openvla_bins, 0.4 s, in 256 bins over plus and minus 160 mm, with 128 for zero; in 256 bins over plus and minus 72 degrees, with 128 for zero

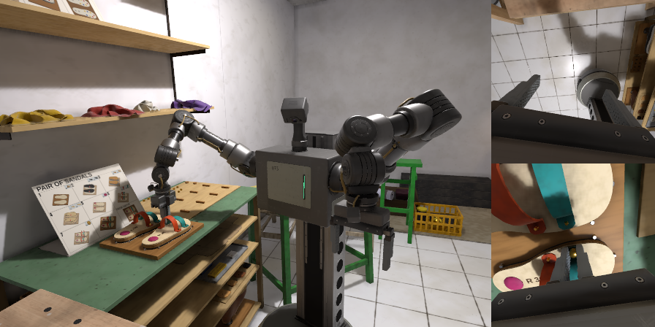R -346 245 1329, 5 97 22, 42 -22 88, 13. L 266 214 712, 5 97 22, -72 -12 68, 110. Base. Camera 568, -5 -97 -22

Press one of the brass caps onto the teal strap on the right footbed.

128 128 128 128 128 128 66 128 128 128 128 128 128 255 128 128 128
